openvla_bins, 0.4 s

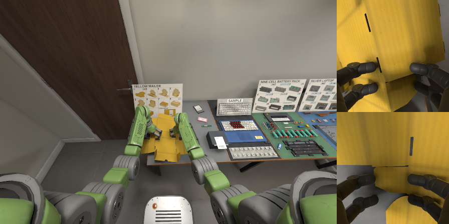R 81 189 908, -1 57 82, -100 2 -2, 47, tips 19 -33 133, 18 30 129, -18 32 130, -18 -32 130. L -107 193 841, 20 75 62, -95 -1 32, 48, tips 18 32 131, 18 -32 130, -18 -31 129, -18 44 134. Base. Camera 811, 0 -66 -75

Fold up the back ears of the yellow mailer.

130 128 128 127 105 144 89 128 128 128 128 130 129 128 128 129 128 128 128 155 140 140 122 165 147 87 128 126 129 128 132 127 128 132 127 128 132 133 128 128 128
